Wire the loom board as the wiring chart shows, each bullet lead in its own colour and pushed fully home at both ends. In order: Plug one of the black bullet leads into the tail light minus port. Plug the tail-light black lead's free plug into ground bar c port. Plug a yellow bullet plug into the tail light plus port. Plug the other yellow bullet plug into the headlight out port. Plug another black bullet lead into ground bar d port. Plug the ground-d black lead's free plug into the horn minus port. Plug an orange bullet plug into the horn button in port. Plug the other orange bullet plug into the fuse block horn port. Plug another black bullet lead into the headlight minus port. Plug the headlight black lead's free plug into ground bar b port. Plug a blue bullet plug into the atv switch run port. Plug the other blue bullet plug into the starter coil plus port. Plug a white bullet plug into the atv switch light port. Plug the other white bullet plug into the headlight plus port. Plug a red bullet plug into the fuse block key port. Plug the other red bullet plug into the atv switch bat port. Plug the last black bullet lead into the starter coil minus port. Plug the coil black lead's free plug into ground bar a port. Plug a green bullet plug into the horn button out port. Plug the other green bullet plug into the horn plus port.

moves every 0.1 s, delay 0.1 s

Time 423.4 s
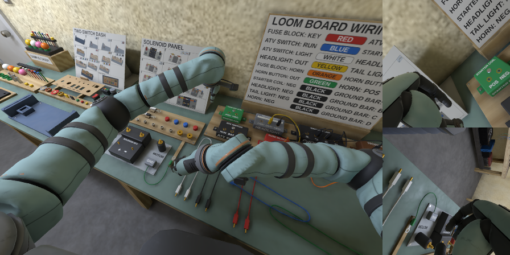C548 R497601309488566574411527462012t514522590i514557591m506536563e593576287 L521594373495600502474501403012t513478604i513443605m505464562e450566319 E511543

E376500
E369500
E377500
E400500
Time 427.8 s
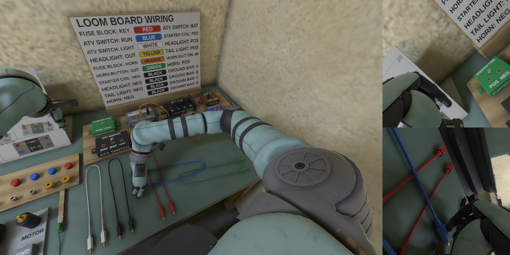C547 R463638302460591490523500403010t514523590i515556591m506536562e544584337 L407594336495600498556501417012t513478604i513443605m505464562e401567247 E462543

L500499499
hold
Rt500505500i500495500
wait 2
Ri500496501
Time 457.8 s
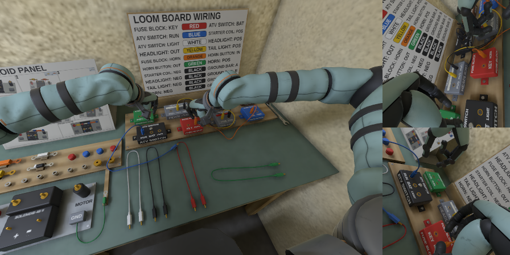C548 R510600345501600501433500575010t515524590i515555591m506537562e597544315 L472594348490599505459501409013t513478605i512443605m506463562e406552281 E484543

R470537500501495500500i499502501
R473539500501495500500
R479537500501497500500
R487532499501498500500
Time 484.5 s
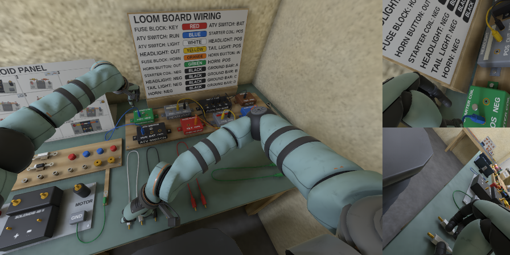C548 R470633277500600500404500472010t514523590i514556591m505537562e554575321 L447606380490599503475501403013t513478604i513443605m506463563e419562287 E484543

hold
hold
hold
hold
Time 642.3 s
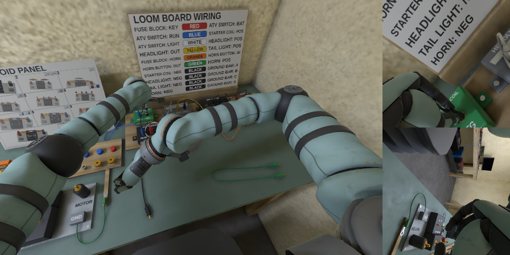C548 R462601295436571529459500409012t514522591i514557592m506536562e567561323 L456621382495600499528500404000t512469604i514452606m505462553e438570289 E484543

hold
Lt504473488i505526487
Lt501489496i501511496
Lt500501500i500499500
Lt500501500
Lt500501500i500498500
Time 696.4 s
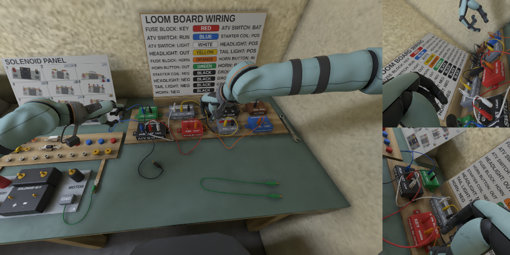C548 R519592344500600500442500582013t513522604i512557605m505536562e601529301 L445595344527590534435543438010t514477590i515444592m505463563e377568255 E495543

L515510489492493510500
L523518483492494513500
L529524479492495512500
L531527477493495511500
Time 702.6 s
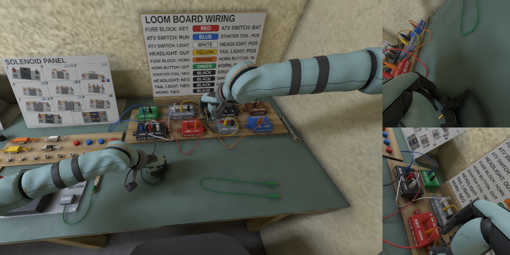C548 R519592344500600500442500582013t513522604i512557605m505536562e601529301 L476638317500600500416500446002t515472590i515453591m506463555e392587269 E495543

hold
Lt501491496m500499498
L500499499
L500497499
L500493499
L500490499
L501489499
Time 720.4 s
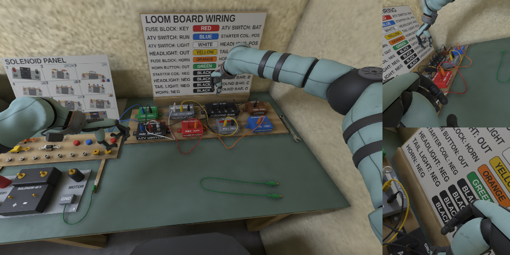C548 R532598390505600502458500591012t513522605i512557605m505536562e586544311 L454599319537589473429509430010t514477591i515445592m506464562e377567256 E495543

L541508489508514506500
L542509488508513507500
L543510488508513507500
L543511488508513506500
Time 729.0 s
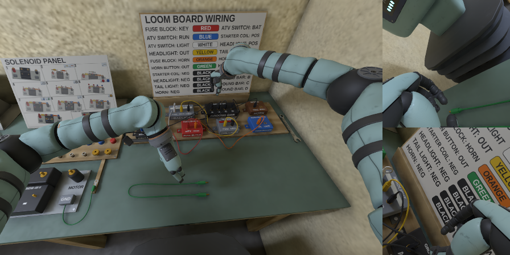C548 R531598390505600502458500591012t513522605i512557605m505536562e585544311 L495611302511599505444503583010t514477590i514444592m506464562e411572292 E495543

L533510502502518498500
L530511502502518497500
L527512502502518497500
L524514502502518498500
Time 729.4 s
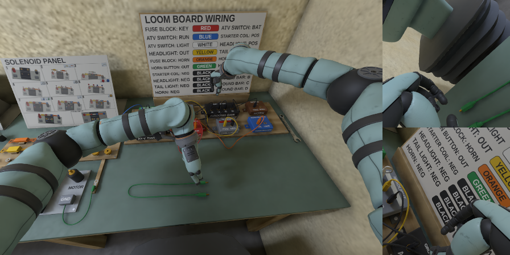C548 R531598390505600502458500591012t513522605i512557605m505536562e585544311 L510617304516599503470502595010t514477590i514444592m506464562e429575298 E495543

L521515502502517498500
L517518501502513498500
L513520500502508499500
L507513500
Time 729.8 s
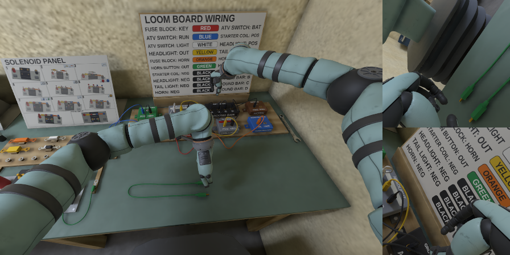C548 R531598390505600502458500591012t513522605i512557605m505536562e585544311 L519625305519598500492501600010t514477590i514444592m506464562e445578299 E495543

hold
hold
hold
hold
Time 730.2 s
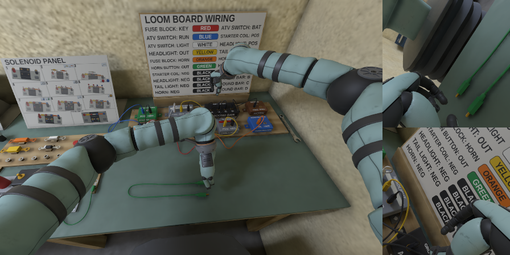C548 R531598390505600502458500591012t513522605i512557605m505536562e585544311 L520627305519598501493500600010t514477590i514444592m506464562e448580298 E495543

hold
hold
L498498499
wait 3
L495511499500501499500
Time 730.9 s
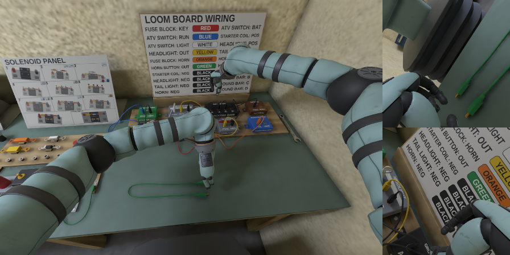C548 R531598390505600502458500591012t513522605i512557605m505536562e585544311 L520627305519598501493500600010t514477590i514444592m506464562e447580298 E495543

L492522498500502499500
L493521498
L496516499
L498512499
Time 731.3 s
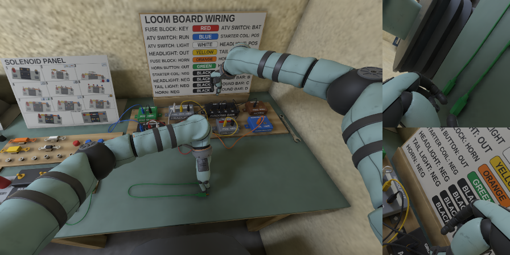C548 R531598390505600502458500591012t513522605i512557605m505536562e585544311 L517635305520598501495500600010t514477590i514444592m506464562e447584296 E495543

L499508499
L499503499
hold
hold
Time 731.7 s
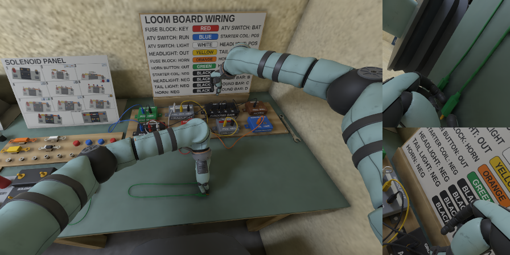C548 R531598390505600502458500591012t513522605i512557605m505536562e585544311 L517638305520598501495500600010t514477590i515445591m506464562e447586295 E495543

Lt500497500i500502501
Lt500495500i500504501
hold
Li500504501
Li500504501
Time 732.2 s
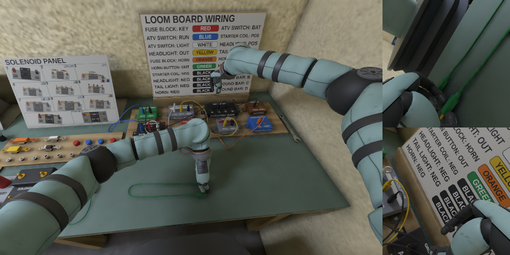C548 R531598390505600502458500591012t513522605i512557605m505536562e585544311 L517638305519598501495500600005t514473590i515447591m506464562e447586295 E495543

Lt500499500i500504501
Lt500502500i500501500
Lt501499498i501503498m500500499
L499501501t501495497i501505497m500500497
Lt501493497i501506497
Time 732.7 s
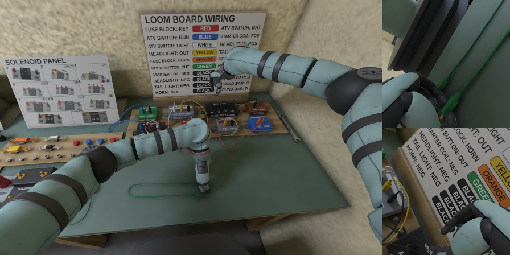C548 R531598390505600502458500591012t513522605i512557605m505536562e585544311 L517638305519598501495500600004t514473590i515450591m506464562e447586295 E495543

Li501506498m500500497
Lt501493498i501506499m500500497
L499499499
Lm500500497
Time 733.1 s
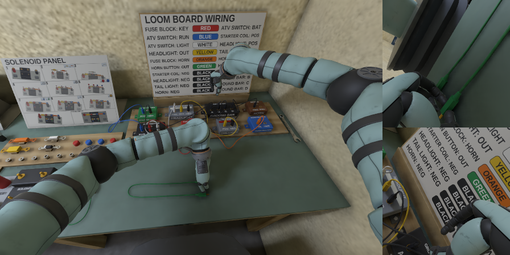C548 R531598390505600502458500591012t513522605i512557605m505536562e585544311 L517638305519598501495500600002t515472589i516451590m506463559e447586295 E495543

L499499499t501493497i501506498
hold
Lt501492497i501507498m500500498
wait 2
Lm500499498
L499499499
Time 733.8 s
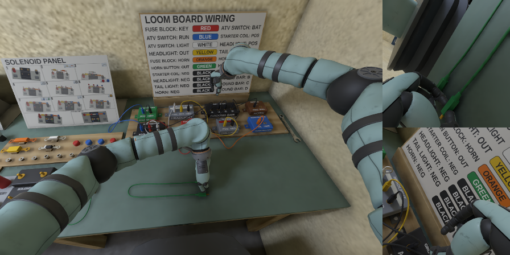C548 R531598390505600502458500591012t513522605i512557605m505536562e585544311 L517638305519598501495500600001t515471590i516452591m506463554e447586295 E495543

L499497499
L499494499
L499490499t501493497i501505498
L499489499t501496498i501503499
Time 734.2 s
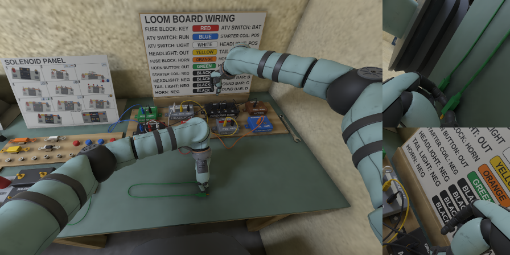C548 R531598390505600502458500591012t513522605i512557605m505536562e585544311 L517637305519598501495500600002t515471590i515452591m506462553e447586295 E495543

L499492499i500502499
Lm500500501
Lt500496498
hold
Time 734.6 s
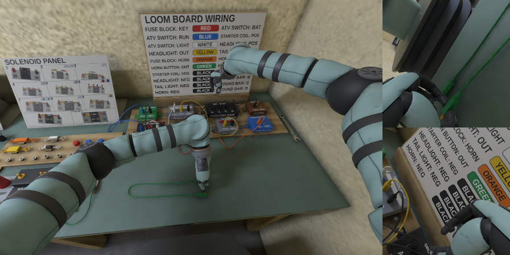C548 R531598390505600502458500591012t513522605i512557605m505536562e585544311 L517635305519598501495500600002t515472590i515451591m506462553e446584296 E495543

L499498499500499500500i501504498m500500501
L498493499499494500500t501493497i502507497
L496488500497488500500t501491496i502508496
L494487501497484500500i501508496m500500499
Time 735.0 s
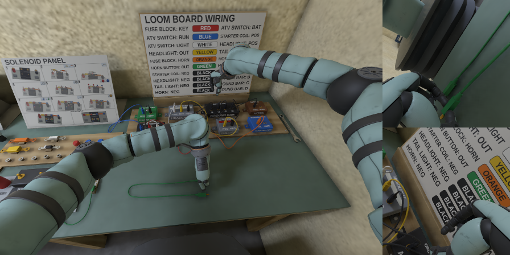C548 R531598390505600502458500591012t513522605i512557605m505536562e585544311 L517633305519598501489501599002t515471590i516452591m506462554e445584296 E495543

L494488501496483500500t501491496i500508496
L492490502496483501500
L490490503496482501500
L489490503496482500500
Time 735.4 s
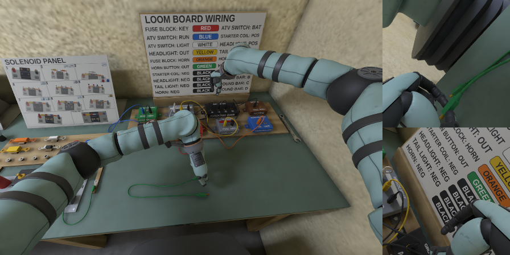C548 R531598390505600502458500591012t513522605i512557605m505536562e585544311 L514628306518598500463506593001t515471590i515452591m506462553e437584296 E495543

L489490503496483500500
L488490504496483500500
L486490504496482500500
L485490504496482501500
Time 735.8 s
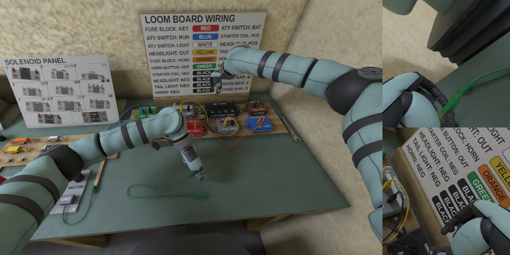C548 R531598390505600502458500591012t513522605i512557605m505536562e585544311 L509624308518598499440512579001t515471590i515452591m506462553e428584294 E495543

L485490505496483501500t501490495i502509495
L484491505496483500500t501491496i501508496
L483492505496482500500
L483491506496482501500t502490495i502509495
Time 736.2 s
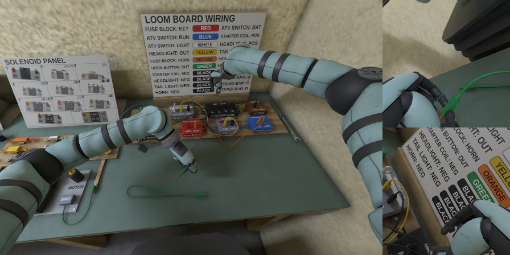C548 R531598390505600502458500591012t513522605i512557605m505536562e585544311 L502621311517598498421515559001t515471590i515452591m506462553e417583291 E495543

L483491506496483501500t501488494i502511494
L483491506496483500500t502486493i503512493
L483492506497483500500t501490495i501509495m500499499
L482492506496483501500t501491496i499508496
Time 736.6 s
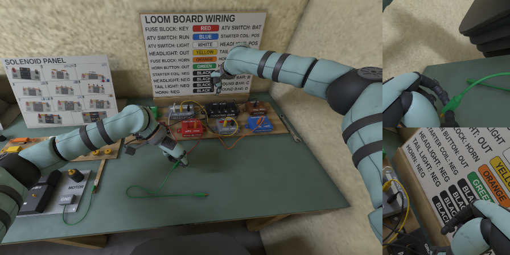C548 R531598390505600502458500591012t513522605i512557605m505536562e586544311 L495617314517598497408517535001t514471590i516452591m506462553e408581286 E495543

R500498498500500501500 L482492506496483501500
R498498494503498506500 L482493506496483501500
R495498488507497512500 L482493505496482501500
R491497480509497515500 L483493505497482500500
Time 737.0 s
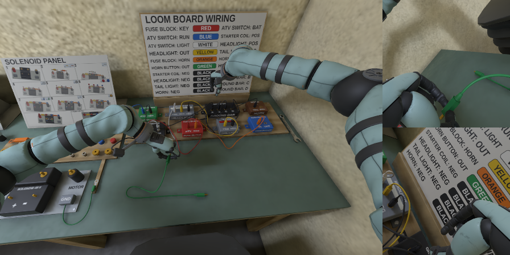C548 R530598389499600505456495590012t513522605i512557605m505536562e588544310 L487615317517598495402517508002t515471590i515452591m506462552e399578281 E495543

R486497473509497515500 L484493506497483500500t502491495
R480498466508497515500 L483493506496483501500
R476499461507497515500 L483494506496483501500
R473499459507497514500 L483495506496483501500
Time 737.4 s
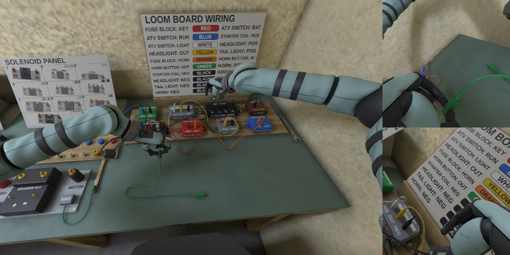C548 R522597377476595518456473586012t513522605i512557605m505536562e600548305 L479612320517598494403516480002t515471590i515452591m506462552e392574276 E495543

R472499458507497513500 L484495505496482501500
R472499458507497512500 L485495505497482500500
R472500459507497512500 L486495505497483500500
R471500459507497512500 L487495504496483501500
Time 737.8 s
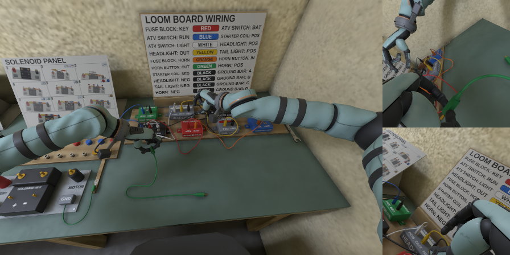C548 R509597359458587526459456580012t513522605i512557605m505536562e606561300 L472610323519598494412514454002t516471590i515452591m506462552e386570272 E495543

R471500459507497512500 L488496504496482501500
R471501460507497512500 L489496504497482501500
R470502461507498512500e483548486 L490496503497483501500
R469502461507497513500 L491497502496483501500
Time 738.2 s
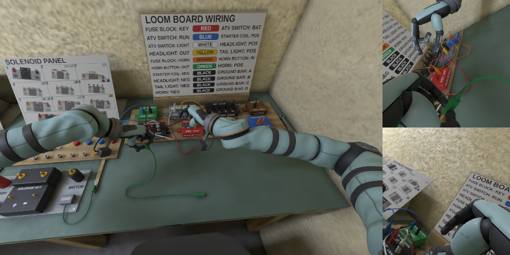C548 R496597342442575532465441573012t513522605i512557605m505536562e603581295 L467609325519598493428509432002t516471590i515452591m506462552e383566269 E495543

R469502461507497514500 L492498502496482500500
R470503465508497514500 L494499502496482500500
R471504469508497514500e473544470 L495499501496482501500
R472506476507498512500e473535474 L497499500497482501500
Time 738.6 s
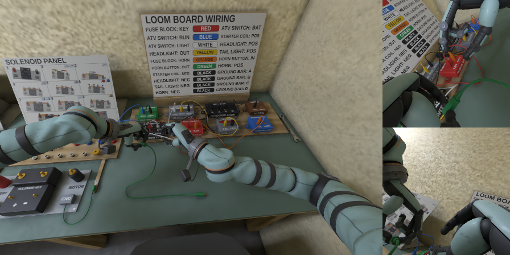C548 R482598326427557537476428565012t513522605i512557605m505536562e593603286 L464609327521598492448504414002t516471590i515452591m506462552e382564268 E495543

R475506483505498509500 L499499500497484501500
R485504491 L500499500498490500500
hold
R500499499501500500500
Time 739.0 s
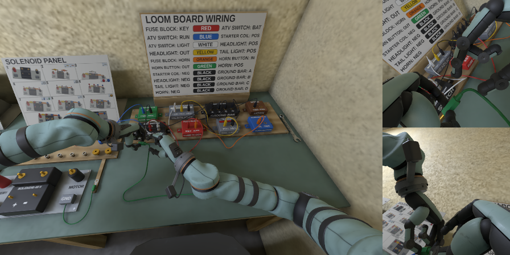C548 R473600321420547538483422560012t512522605i512557605m505536562e583614277 L463609327521597493466501406002t515471590i515452591m506462552e383564268 E495543

hold
hold
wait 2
R502498499 L502499499
R502498500t501499500
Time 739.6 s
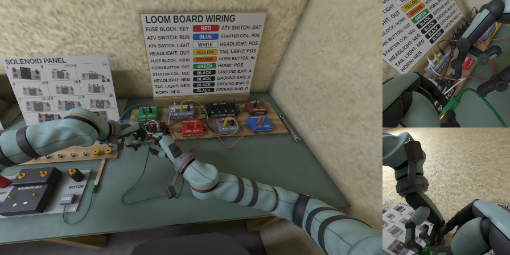C548 R473600320421547539483421559012t512522605i512557605m505536562e583614277 L463609327521597493466501406002t515471590i515452591m506462552e382564268 E495543

hold
R501499499 L501498498
Rt501500500 Lt500491496m500501500
hold
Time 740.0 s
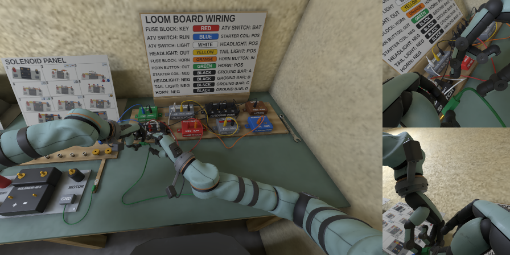C548 R473600321421547539483421559013t513522605i512557605m505536562e583614277 L463609327521597493466501406002t515471590i515452591m506462552e383564268 E495543

hold
R497504503 L501499499502499498500
R493509507 L501499499505497495500
R492509507t500501500 L500499498506497493500
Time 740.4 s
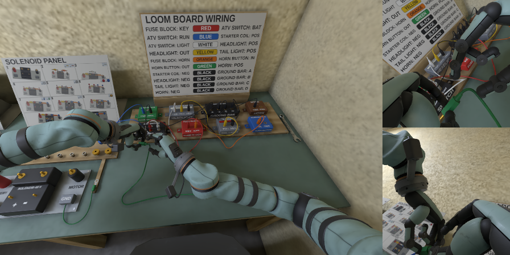C548 R473601321420547539483421559013t513521605i512557605m505536562e582615276 L463609327523597494466502406001t514471590i515452591m506462552e382565268 E495543

R492507505 L500499498506497493500
R493505504t499501500 Lt502489495i502510494
R495503503 Lt502487493i502512492
R498501502 Lt502488494i502511493
